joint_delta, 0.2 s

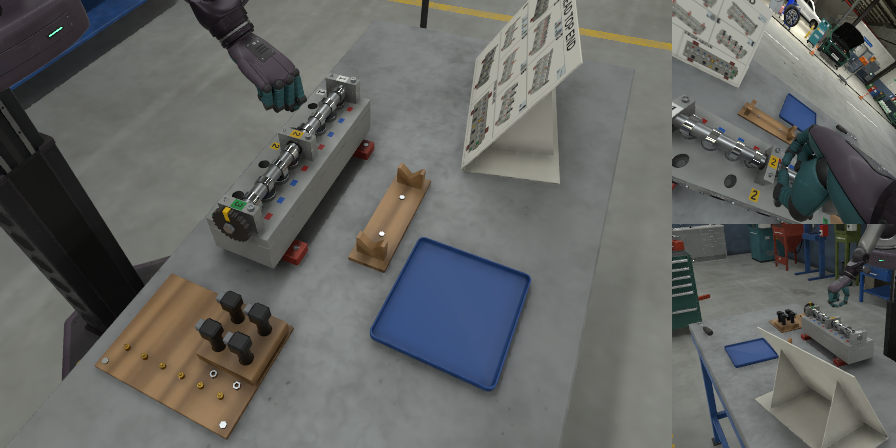R joints -60 51 -30 114 48 -7 2, 484 216 1049, 0 0 -100, 99 -11 0, 0, tips 17 35 106, 18 56 108, 7 44 67, -10 42 60, -22 40 54. Torso joints 924. Base. Camera 909 -358 1568, -33 56 -76, 89 45 -5

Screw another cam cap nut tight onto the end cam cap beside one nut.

R422539466434521548494501t501502499i501498498m500500500r500500500l500500500 B500500500
